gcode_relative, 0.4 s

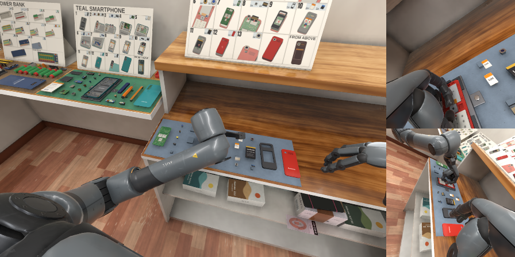R 441 -239 144, -1 -1 -100, 43 90 -1, 96, tips 17 -13 122, 29 106 123, 6 107 125, -18 107 121. L 522 123 13, -3 -6 -100, -95 -32 4, 0, tips 17 -34 108, 25 -57 109, 6 -44 70, -13 -40 63. Base. Camera 125 31 506, 65 27 -71, 39 -92 0

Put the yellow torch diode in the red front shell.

T2 G91 G1 X0.0 Y0.0 Z0.0 A0.0 B0.0 C0.0 S3.1
T2 M100 (thumb) 0.0 1.0 0.1
T2 M100 (index) 0.0 -1.0 0.1
T2 M100 (middle) 0.0 0.0 4.1
T2 M100 (ring) -0.1 0.0 3.1
